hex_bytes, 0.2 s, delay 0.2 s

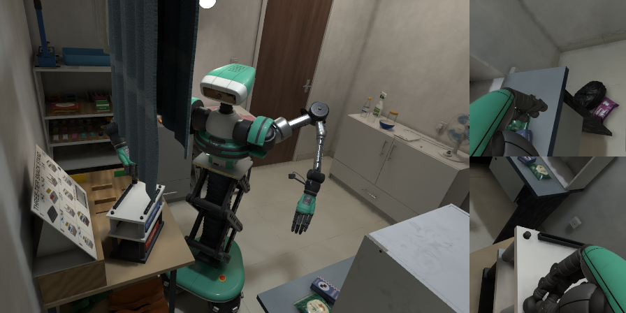R -346 752 1117, 0 100 0, 81 0 -58, 0, tips 15 42 124, 24 54 126, 6 52 125, -10 40 66, -21 39 59. L 399 863 1056, 2 100 4, 40 -5 91, 96, tips 15 12 123, 21 -106 124, 4 -106 125, -13 -107 122, -28 -104 102. Base. Camera 1014, 6 47 88, 99 -13 0

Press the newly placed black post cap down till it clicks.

8017FF834800800800FFF82791976D7E47757BE7F577C7B48017F87DF80A7F97E8800800800800800800000800800800800800800800800800800800800800800800800800800
